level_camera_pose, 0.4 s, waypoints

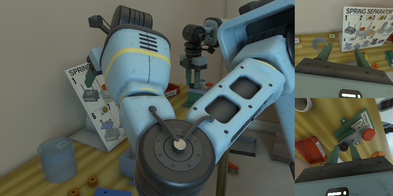R 174 401 1082, 0 100 0, 59 0 -81, 34. L -127 228 681, -44 71 56, 78 -1 62, 70. Base. Camera 493, -2 39 92, 100 4 0
R543600520500600500559500419034 L468557420456571556578499562070 B500500500

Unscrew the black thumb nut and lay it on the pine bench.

R543600520500600500598500478022
